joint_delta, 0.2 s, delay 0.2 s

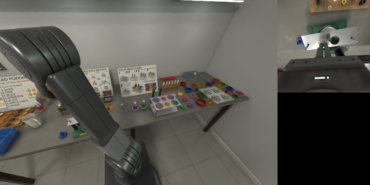R joints -48 28 96 0 55 48, 395 277 148, 0 0 -100, 1 -100 0, 4. Torso joints 474. Base. Camera -87 -21 685, 74 -20 -65, -27 -96 0

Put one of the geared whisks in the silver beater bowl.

R499508506500485501496 B500500500
